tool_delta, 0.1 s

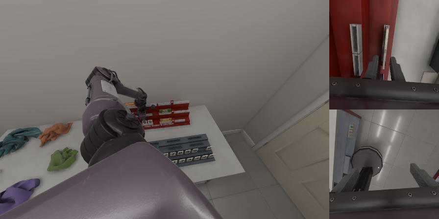R 464 395 -162, 0 100 0, 55 0 -84, 110. L -171 732 568, 0 100 0, 13 0 -99, 24. Base. Head 57 46. Camera 839, 0 73 69, 100 0 0

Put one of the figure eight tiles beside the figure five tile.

R500500500500500500500 L510512474500500500500 B500500500 E500500
